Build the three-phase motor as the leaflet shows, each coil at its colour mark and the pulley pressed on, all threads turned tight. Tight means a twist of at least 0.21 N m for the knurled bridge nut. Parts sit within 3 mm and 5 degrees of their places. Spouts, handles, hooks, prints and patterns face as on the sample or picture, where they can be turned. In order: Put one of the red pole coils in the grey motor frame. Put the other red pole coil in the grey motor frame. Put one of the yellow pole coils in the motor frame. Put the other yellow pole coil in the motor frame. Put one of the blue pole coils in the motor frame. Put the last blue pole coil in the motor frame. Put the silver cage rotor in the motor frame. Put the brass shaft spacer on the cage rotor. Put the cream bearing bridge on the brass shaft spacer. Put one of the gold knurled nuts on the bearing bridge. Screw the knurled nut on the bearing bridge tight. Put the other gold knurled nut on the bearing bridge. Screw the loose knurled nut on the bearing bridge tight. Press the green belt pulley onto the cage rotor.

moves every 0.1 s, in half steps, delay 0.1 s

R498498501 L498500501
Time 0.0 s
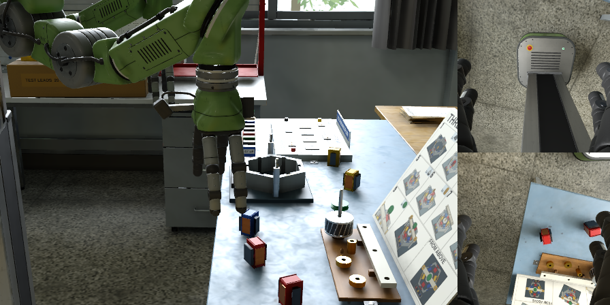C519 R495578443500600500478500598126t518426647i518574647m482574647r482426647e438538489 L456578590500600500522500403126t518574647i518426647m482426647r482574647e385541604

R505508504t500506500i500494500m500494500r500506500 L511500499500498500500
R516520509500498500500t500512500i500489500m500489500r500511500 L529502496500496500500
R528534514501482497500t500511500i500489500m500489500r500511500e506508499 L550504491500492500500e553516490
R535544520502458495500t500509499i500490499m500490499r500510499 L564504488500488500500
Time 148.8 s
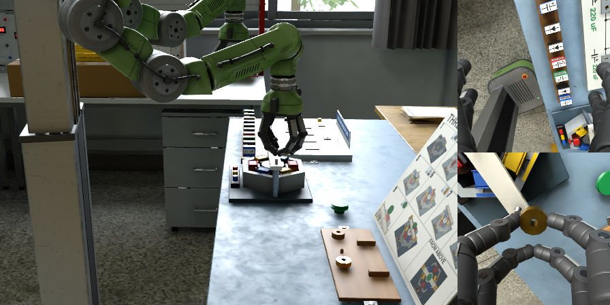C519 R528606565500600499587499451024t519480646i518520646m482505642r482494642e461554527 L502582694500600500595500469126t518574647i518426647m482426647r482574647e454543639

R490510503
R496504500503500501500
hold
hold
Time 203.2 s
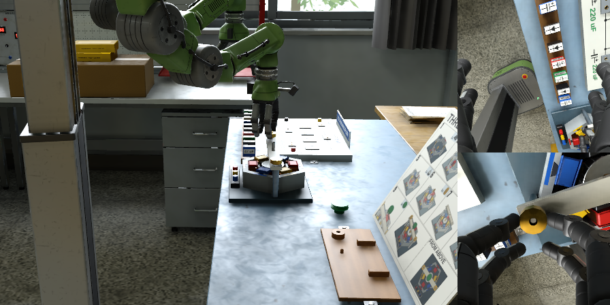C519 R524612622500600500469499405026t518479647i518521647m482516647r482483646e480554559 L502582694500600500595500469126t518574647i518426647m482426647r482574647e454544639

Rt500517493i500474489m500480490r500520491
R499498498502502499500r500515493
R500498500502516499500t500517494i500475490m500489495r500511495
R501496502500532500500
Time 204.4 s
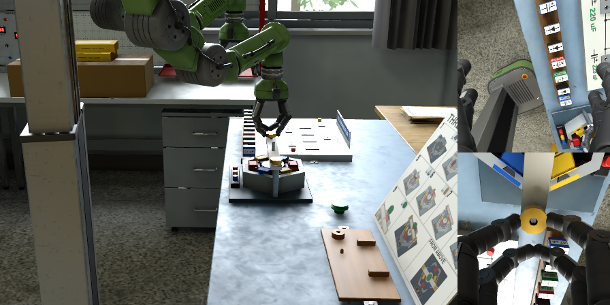C519 R528612625499600500400499508022t518481647i518519647m482505642r482494642e484554563 L502582694500600500595500469126t518574647i518426647m482426647r482574647e454544639

R513498491499616498500
R511498487499616498500
R510498485500614500500
R507498483500616500500
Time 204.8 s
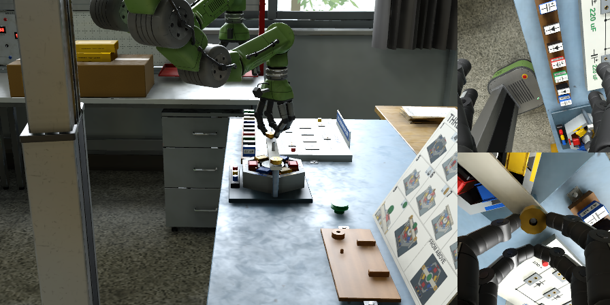C519 R532612624500600500443500582022t518481647i518519647m482505642r482494642e485555562 L502582694500600500595500469126t518574647i518426647m482426647r482574647e454544639

R503498480500616500500
R499498480500616500500
R495498482500614500500
R492498481500614500500
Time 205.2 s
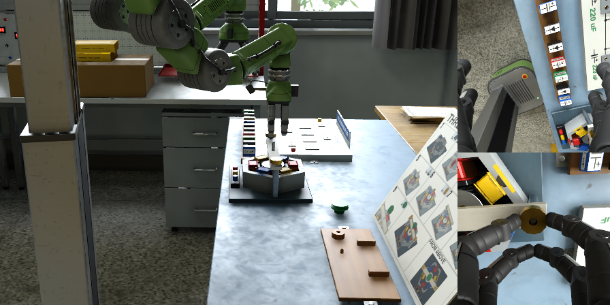C519 R532612620500600500526500597022t518481647i518519647m482505642r482494642e484557560 L502582694500600500595500469126t518574647i518426647m482426647r482574647e454544639

R489498483500616500500
R486498487500610500500
R488498490500582500500
R493498495500550500500
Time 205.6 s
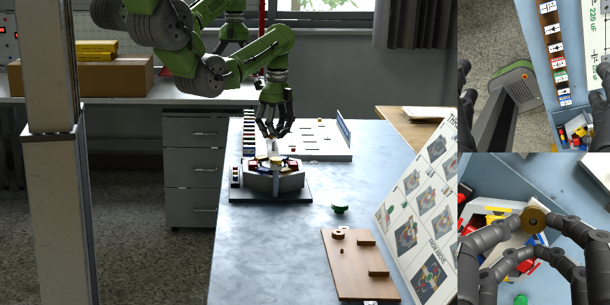C519 R530612617500600500588500547022t518481647i518519647m482505642r482494642e482560557 L502582694500600500595500469126t518574647i518426647m482426647r482574647e454544639

R495498496500524500500
hold
hold
hold
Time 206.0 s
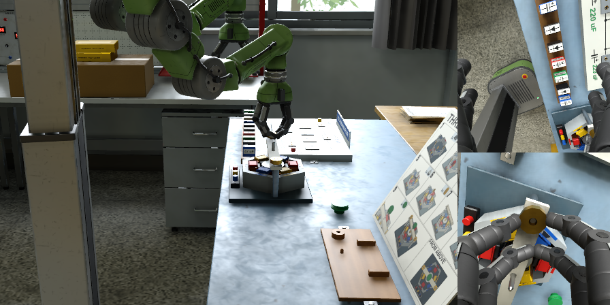C519 R529612617500600500594500533022t518481647i518519647m482505642r482494642e482560557 L502582694500600500595500469126t518574647i518426647m482426647r482574647e454544639

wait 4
Rt500509497i500487496m500494498r500505498
R500498496500496500500t500501500i500499500m500499500r500501500
R501498497500488500500t500499500i500501500m500501500r500499500
R502498499500476500500t500499500i500501500m500501500r500499500
R504498500500456500500t500498499i500501499m500502499r500498499
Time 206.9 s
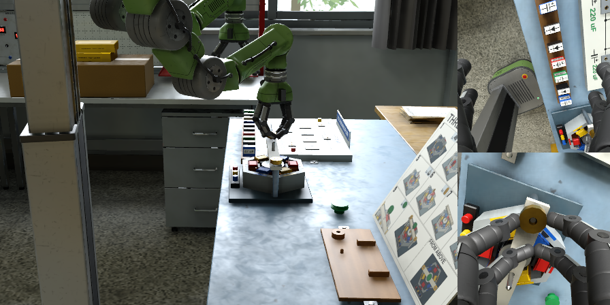C519 R530612617500600500592500539026t518479647i518521647m482507643r482492643e482560557 L502582694500600500595500469126t518574647i518426647m482426647r482574647e454544639

R508498502500434500500t500498500i500502500m500503500r500497500
R508498507502410499500t500494499i500506499m500513502r500488502
R507498512502392499500t500496499i500506499m500514503r500486503
R505498513500384500500t500499500i500503500m500513503r500488503
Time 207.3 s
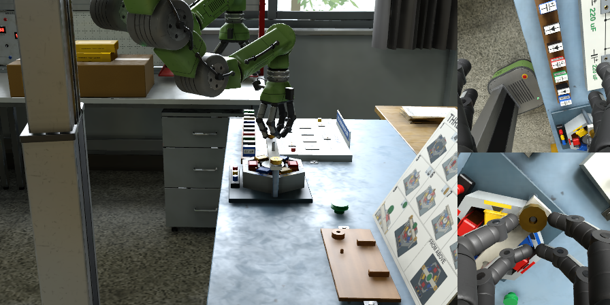C519 R532612618500600500557500582035t518474647i518525647m482514644r482486644e484558559 L502582694500600500595500469126t518574647i518426647m482426647r482574647e454544639

R504498516500384500500i500499500m500508502r500492502
R499500514500384500500i500499500
R494498514500384500500i500499500
R490496515500384500500
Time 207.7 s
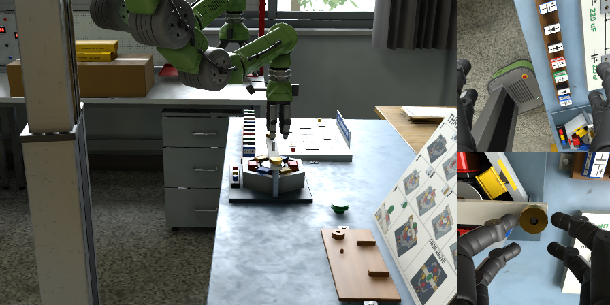C519 R532612622500600500472500596035t518475647i518526647m482524646r482476646e485555562 L502582694500600500595500469126t518574647i518426647m482426647r482574647e454544639

R489498513502384499500m500501500
R486498508502384499500
R482498505500382500500
R480500501500382500500
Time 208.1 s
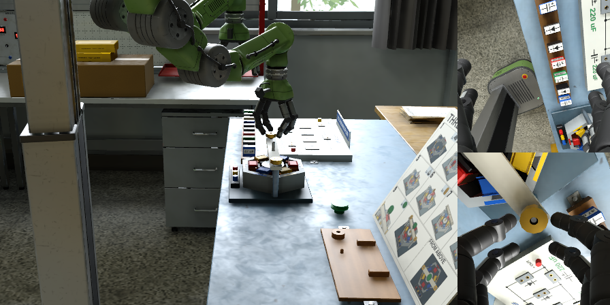C519 R530612625500600500408500540035t518475647i518526647m482525646r482475646e484554563 L502582694500600500595500469126t518574647i518426647m482426647r482574647e454544639

R481498499500384500500
R481498494500384500500
R482498492500384500500
R484500486500384500500
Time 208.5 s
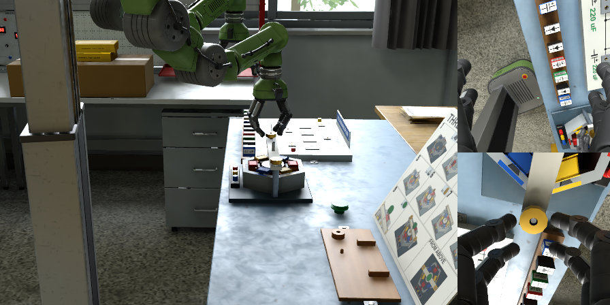C519 R526612625500600500411500454035t518475647i518526647m482525646r482475646e481554561 L502582694500600500595500469126t518574647i518426647m482426647r482574647e454544639

R487498484500384500500
R491498482501384502500
R494500480501382502500
R499500480500382500500
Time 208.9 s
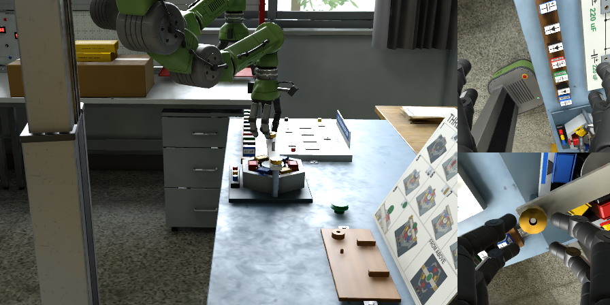C519 R524612622499600500479500402035t518475647i518526647m482525646r482475646e480554558 L502582694500600500595500469126t518574647i518426647m482426647r482574647e454544639

R501498481502384499500
R504498482502384499500
R508500482500382500500
R512498484500382500500
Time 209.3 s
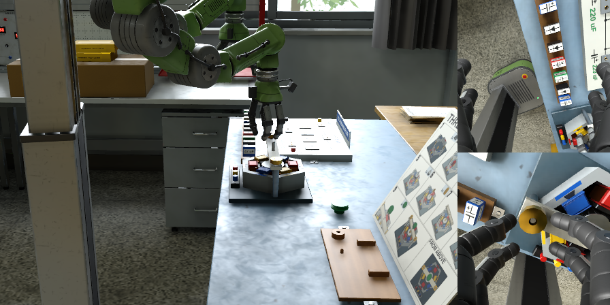C519 R525612618500600500563500422035t518475647i518526647m482525646r482475646e479553556 L502582694500600500595500469126t518574647i518426647m482426647r482574647e454544639

R512498489500388500500
R511500494500410500500
R509500495500436500500
R505498497502466499500
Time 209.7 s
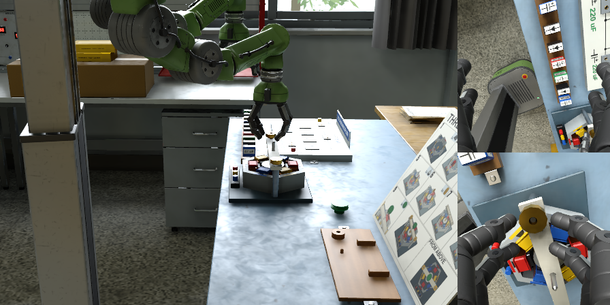C519 R527612616499600500599501485035t518475647i518526647m482525646r482475646e480551556 L502582694500600500595500469126t518574647i518426647m482426647r482574647e454544639

hold
hold
R496498497500500500500t500504499i500497500m500498500r500502500
Rt500506499i500492500m500492500r500507500
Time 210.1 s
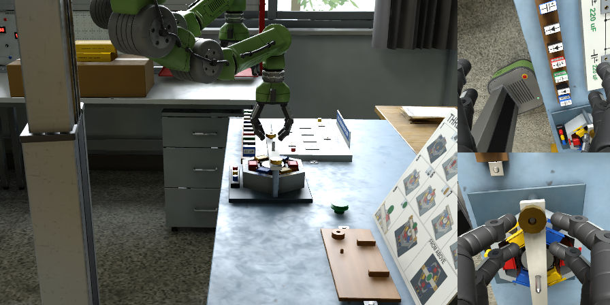C519 R528612616500600500600500495035t518475647i518526647m482525646r482475646e480551555 L502582694500600500595500469126t518574647i518426647m482426647r482574647e454544639

Ri500490500m500490500r500510500
Rt500504500i500495500m500495500r500504500
Rt500499500i500501499m500496500r500504500
Rt500505499i500490497m500494498r500506498
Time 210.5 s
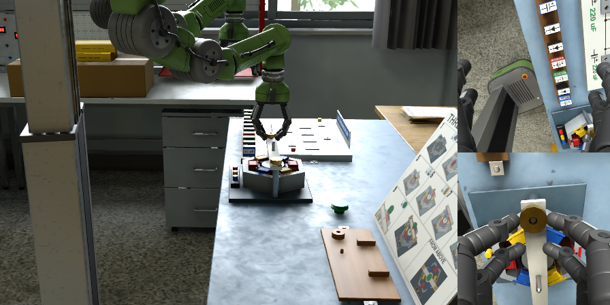C519 R528612616500600500600500495027t518479647i518521647m482517646r482483646e480551555 L502582694500600500595500469126t518574647i518426647m482426647r482574647e454544639

Rt500512496i500481493m500485494r500514494
Rt500517494i500474490m500480491r500520491
R497498499500502500500r500515493
R495498498500516500500t501517494i500474490m500489495r500511496
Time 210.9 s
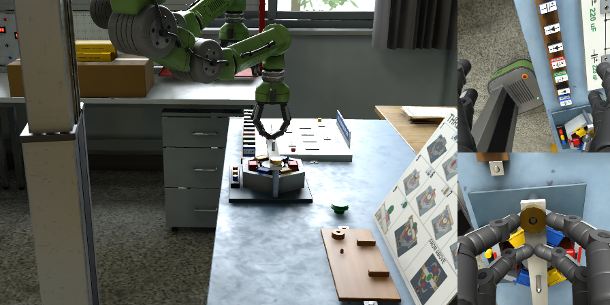C519 R528612616500600500600500495023t518480646i518519646m482506642r482494642e480551555 L502582694500600500595500469126t518574647i518426647m482426647r482574647e454544639

R493498499500534500500t501517493i500475490
R489498501500556500500r500511495
R488498502500576500500
R488498507500594500500
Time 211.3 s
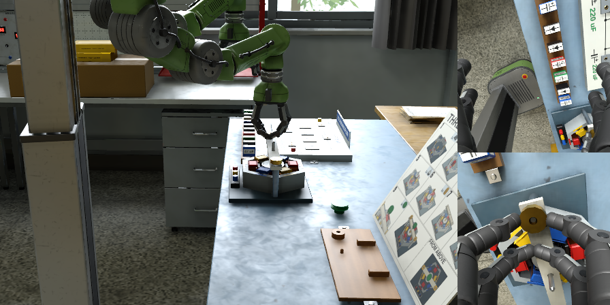C519 R526612617500600500593500463023t519481646i518519647m482506642r482494642e479552555 L502582694500600500595500469126t518574647i518426647m482426647r482574647e454544639

R487498509500608500500
R489498513500616500500
R492498515500618500500
R497498515500618500500
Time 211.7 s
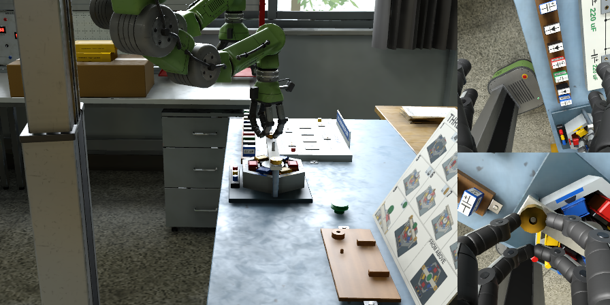C519 R524612619499600500537500407023t519481646i518519647m482506642r482494642e479554557 L502582694500600500595500469126t518574647i518426647m482426647r482574647e454544639

R500498516500618500500
R503498514499618498500
R508498514499616498500
R510500510500616500500
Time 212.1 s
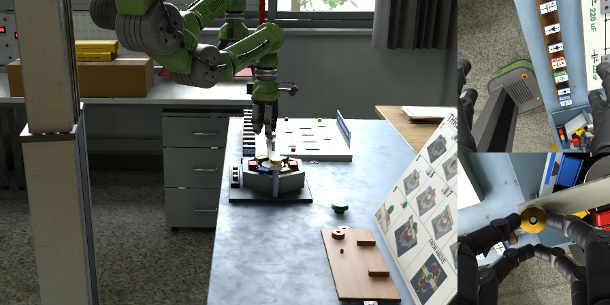C519 R524612623500600500451500413023t519481646i518519647m482506642r482494642e480554560 L502582694500600500595500469126t518574647i518426647m482426647r482574647e454544639

R513498507500618500500
R515498503500618500500
R516500500500616500500
R516498496500616500500
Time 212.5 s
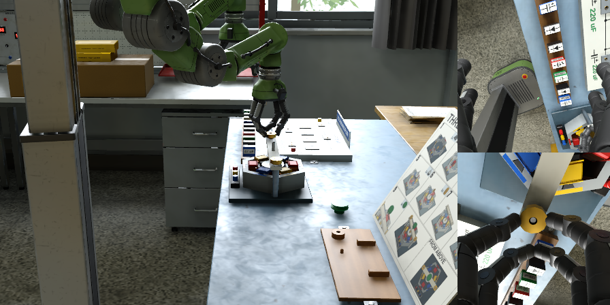C519 R527612626499600500402499482023t519481646i518519647m482506642r482494642e483554563 L502582694500600500595500469126t518574647i518426647m482426647r482574647e454544639

R516498492500618500500
R514500488499618498500
R512500484499616498500
R508498482500618500500i501475490
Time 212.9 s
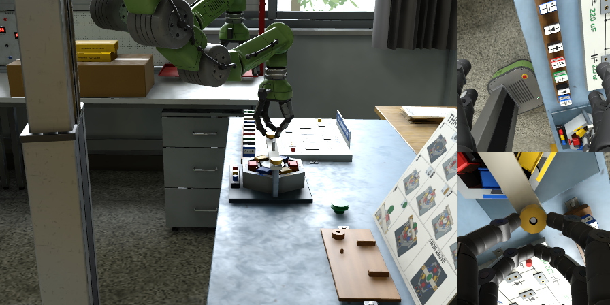C519 R531612625500600500424500565023t519481646i518519647m482506642r482494642e485555562 L502582694500600500595500469126t518574647i518426647m482426647r482574647e454544639

R506498481500618500500i501475490
R500500479500616500500i501475490
R498500479500618500500i502475490
R494498480501618502500i502474490
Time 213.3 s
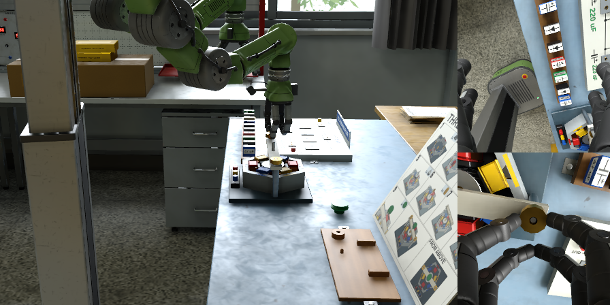C519 R533612621500600500502500600023t519481646i518520647m482506642r482494642e484557560 L502582694500600500595500469126t518574647i518426647m482426647r482574647e454544639

R490498481500616500500i502475490
R487500484498616501500i502475490
R484500488498612501500i502474489
R486498491500584500500t499517493i502475489
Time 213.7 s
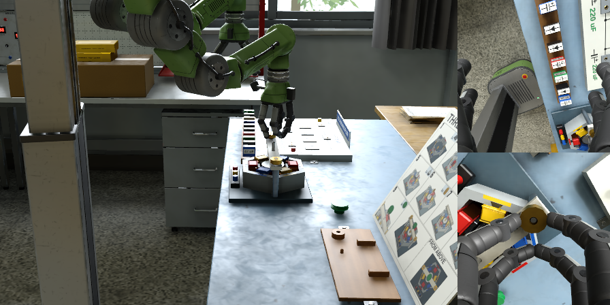C519 R531612617500600500579500562023t519480646i518519647m482506642r482494642e482559558 L502582694500600500595500469126t518574647i518426647m482426647r482574647e454544639

R491498496500550500500i502475489
R494500497500524500500i502475489
Ri502475490
Ri502475490
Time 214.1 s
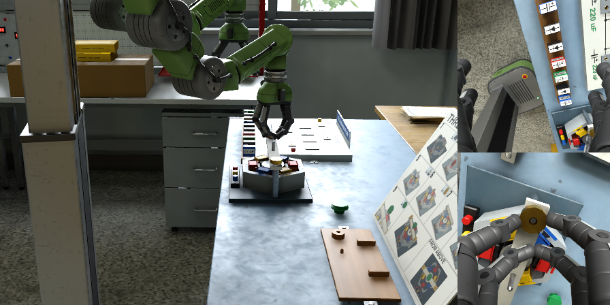C519 R529612617500600500595500532023t518481646i518519647m482506642r482494642e482560557 L502582694500600500595500469126t518574647i518426647m482426647r482574647e454544639

Ri502475490
R499498498t501513495i502480492m500492496r500508496
R499498498500498500500t500504499i501493498m500497499r500503499
R499498498500494500500t500499500i500501500m500501500r500499500
R499500498500488500500i500501500m500501500r500499500
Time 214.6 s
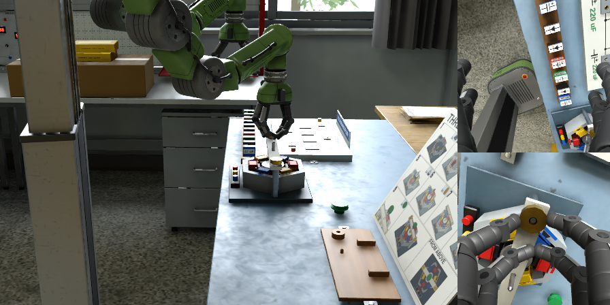C519 R530612617500600500594500534025t518479647i518521647m482507643r482494643e482560557 L502582694500600500595500469126t518574647i518426647m482426647r482574647e454544639

R502500499500478500500t500498500i500501500m500502500r500498500
R505498502500456500500t500498500i500502500m500502500r500498500
R507498505500434500500t500495500i500505500m500508501r500492501
R508498507500412500500m500513503r500487503
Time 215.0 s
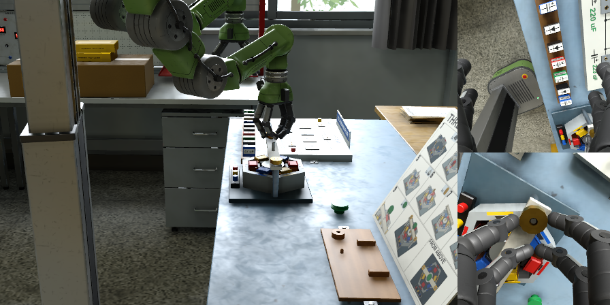C519 R531612618500600500578500562031t518476647i518523647m482510643r482490643e483559558 L502582694500600500595500469126t518574647i518426647m482426647r482574647e454544639

R507498510502396499500t500498500i500502499m500513503r500486503
R507498512503388501500m500510502r500490502
R503498514500388500500m500506501r500494501
R500498513500388500500
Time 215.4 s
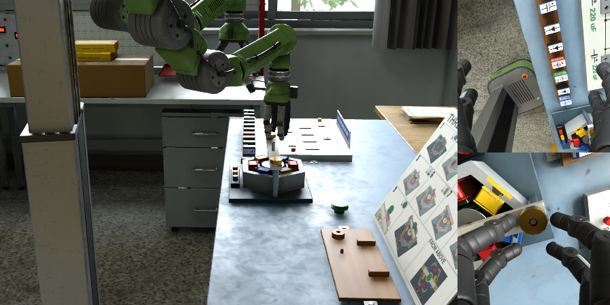C519 R532612621500600500509500600035t518474647i518525646m482523646r482477646e484556560 L502582694500600500595500469126t518574647i518426647m482426647r482574647e454544639

R496498514500388500500t501500500r500498501
R491498514502388499500
R489498513502388499500m500501500
R487498509500386500500
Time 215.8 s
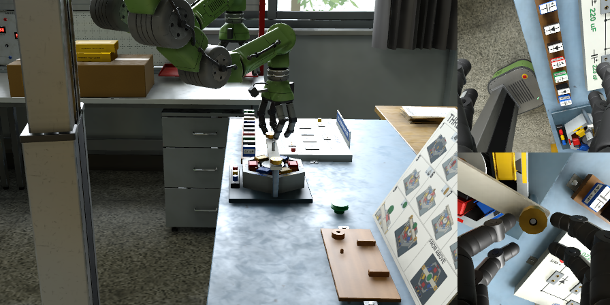C519 R531612624500600500431500572035t519474647i518525646m482525646r482475647e485555562 L502582694500600500595500469126t518574647i518426647m482426647r482574647e454544639

R485498506500386500500
R481498503500388500500
R481498499502390499500
R482498496502388499500
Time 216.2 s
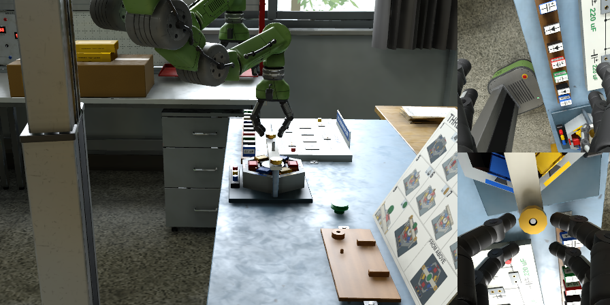C519 R528612625500600500400500495035t519474647i518525646m482525646r482475647e483554562 L502582694500600500595500469126t518574647i518426647m482426647r482574647e454544639

R483500493500388500500
R484498491500388500500
R486498487500388500500
R489500483500388500500
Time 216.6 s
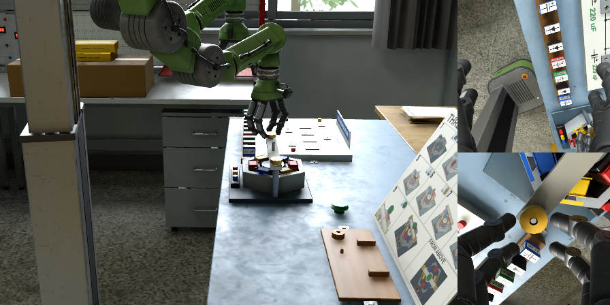C519 R525612624500600500437500422035t519474647i518525646m482525646r482475647e481554560 L502582694500600500595500469126t518574647i518426647m482426647r482574647e454544639

R491500482500388500500
R494498480500388500500
R499498480500386500500
R503498480500386500500
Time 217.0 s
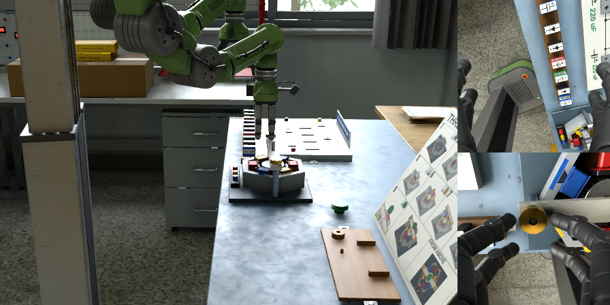C519 R524612620500600500518500402035t519474647i518525646m482525646r482475647e479554557 L502582694500600500595500469126t518574647i518426647m482426647r482574647e454544639

R507500483500388500500
R509500486500388500500
R509498486501392502500
R510498488501412502500
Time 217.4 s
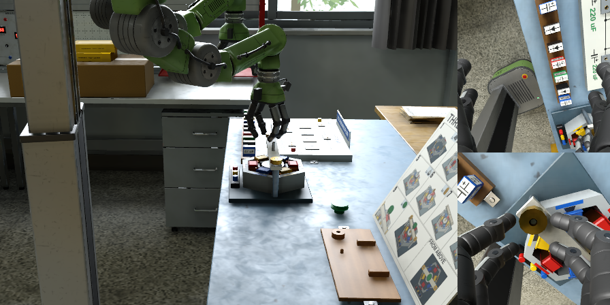C519 R526612617499600500585500448035t519474647i518525646m482525646r482475647e479552556 L502582694500600500595500469126t518574647i518426647m482426647r482574647e454544639

R508500494502438499500
R504498498502466499500
hold
R499498498
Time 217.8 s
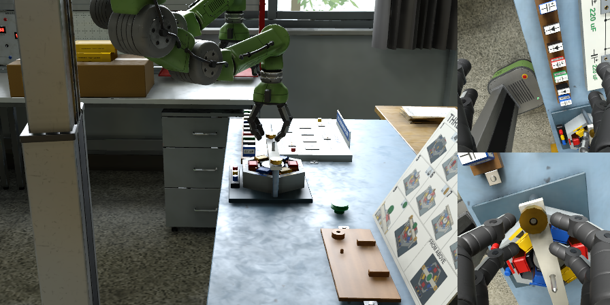C519 R527612617500600500597501475035t519474647i518525646m482525646r482475647e480551555 L502582694500600500595500469126t518574647i518426647m482426647r482574647e454544639

hold
Rt500503500i500498500m500498500r500503500
Rt500508500i500492500m500492500r500505500
Rt500510500i500490500m500490500r500505500
R498498496t500505500i500495500m500495500r500505500
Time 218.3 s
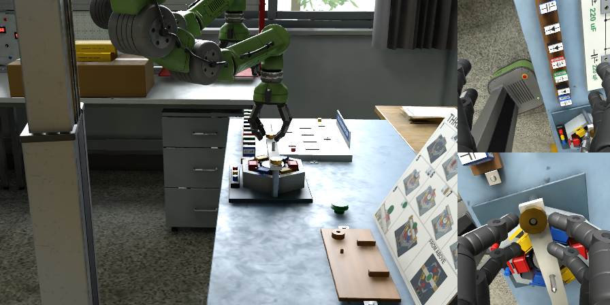C519 R527612617499600500597501475025t519480647i518521647m482519646r482479647e480551555 L502582694500600500595500469126t518574647i518426647m482426647r482574647e454544639

Rt500499500i500501500m500496500r500505500
Rt500503499i500497499m500499500r500501500
Rt500510497i500488496m500491497r500509497
Rt500516494i500480492m500483493r500516493
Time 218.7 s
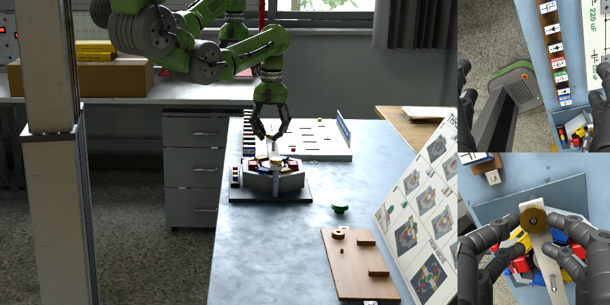C519 R527612617500600500597501475024t519480647i518520647m482515646r482483646e480551555 L502582694500600500595500469126t518574647i518426647m482426647r482574647e454544639

R499500498500502500500t500519492i500475489m500479490r500521490
R497498499500514500500m500486493r500514493
R495498498500532500500i500476490m500491496r500510496
R492498502500556500500
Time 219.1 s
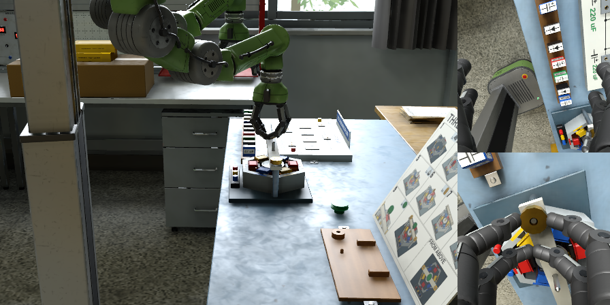C519 R526612617499600500593501464022t519481647i518519646m482505642r482493642e480552555 L502582694500600500595500469126t518574647i518426647m482426647r482574647e454544639

R490498503499576498500
R490498507499594498500
R490498510500606500500
R492498511500612500500
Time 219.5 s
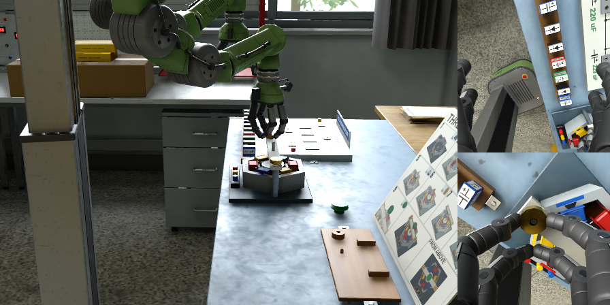C519 R524612619500600500550500413022t519481647i518519646m482505642r482494642e479553556 L502582694500600500595500469126t518574647i518426647m482426647r482574647e454544639

R496498514500612500500
R499498514500614500500
R502498512500614500500
R507498512500614500500
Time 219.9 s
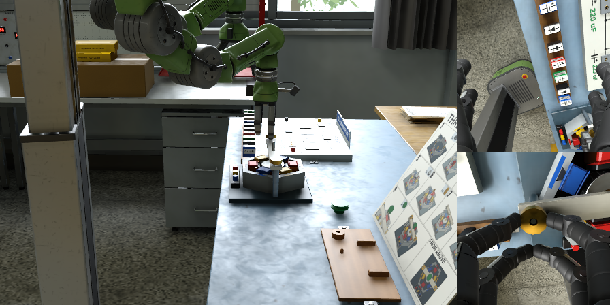C519 R524612623499600500467500406022t519481647i518519646m482505642r482494642e480554559 L502582694500600500595500469126t518574647i518426647m482426647r482574647e454544639

R508498511499612498500
R511498508499612498500
R514498504500612500500
R514498501500614500500
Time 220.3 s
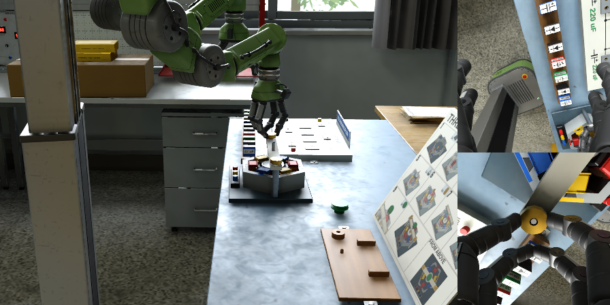C519 R526612625500600500407500462022t519482647i518519646m482505642r482494642e482554562 L502582694500600500595500469126t518574647i518426647m482426647r482574647e454544639

R515498499500614500500
R515498494500612500500
R516498492500612500500
R514498488500612500500
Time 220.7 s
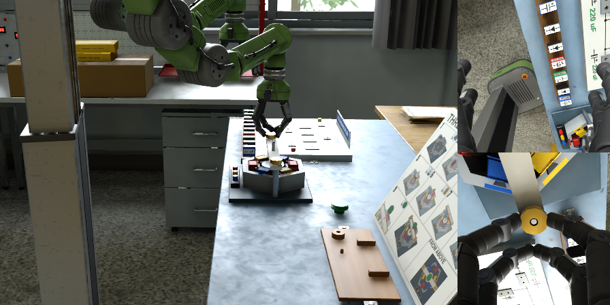C519 R530613625500600500411500545022t519482647i518520646m482505642r482494642e484554563 L502582694500600500595500469126t518574647i518426647m482426647r482574647e454544639

R510498485500612500500
R508498482500612500500
R506498481500612500500
R501500481498614501500
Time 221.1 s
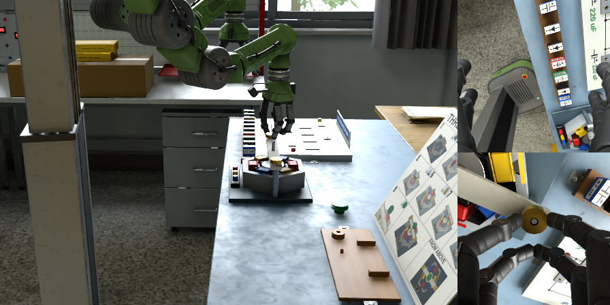C519 R532613622500600500475499597022t519482646i518520647m482505642r482494642e485556561 L502582694500600500595500469126t518574647i518426647m482426647r482574647e454544639

R499498480498612501500
R495498482500612500500
R491500482500612500500
R487498484500612500500
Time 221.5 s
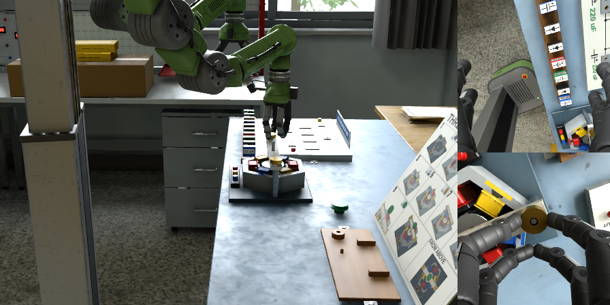C519 R532613618500600500556500583022t519482646i518520647m482505642r482494642e483558558 L502582694500600500595500469126t518574647i518426647m482426647r482574647e454544639

R486498487500606500500
R489498492500580500500
R493498495500552500500
R495498496500524500500
